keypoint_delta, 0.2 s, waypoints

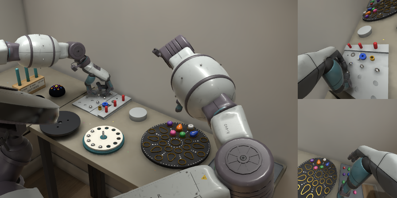R 173 683 1058, 0 100 0, 80 0 60, 119, tips 21 -14 152, 30 130 154, 6 130 155. L -222 944 1504, -7 100 -1, -98 -7 -16, 8, tips 24 -38 133, 26 -79 136, 8 -54 93. Camera 962, 1 54 84, 100 -2 0

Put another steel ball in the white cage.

R500500500 L500510498504500501496500499t500500500i500500500m500500500
